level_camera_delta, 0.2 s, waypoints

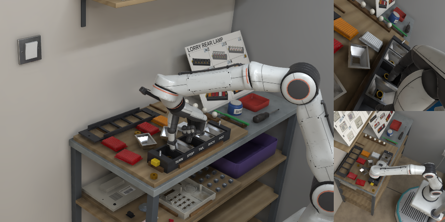R 118 891 1550, -1 100 0, 67 0 74, 41, tips 21 23 177, 21 109 178, 9 62 105, -14 57 94, -31 56 84. Camera 969, 3 45 89, 100 -7 0

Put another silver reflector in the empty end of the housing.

R499486502500499500508t500493500i500508500m500500500r500500500l500500500
